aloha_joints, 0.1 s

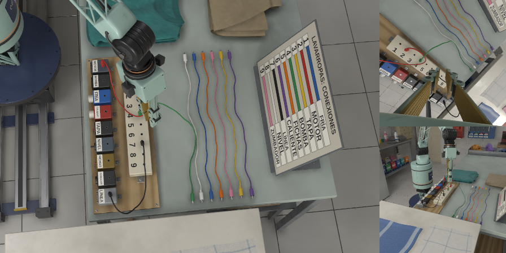R joints 44 35 89 -9 43 -73, 648 -658 191, 8 -24 -97, 56 -79 24, 20. Torso joints 13. Base. Camera 645 -1233 1686, 7 33 -94, 99 -11 4
[0.774, 0.617, 1.549, -0.166, 0.757, -1.271, 0.12, 0.013, 0.000, 0.000, 0.000]

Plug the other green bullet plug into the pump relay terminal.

[0.729, 0.652, 1.509, -0.394, 0.759, -1.177, 0.12, 0.013, 0.000, 0.000, 0.000]
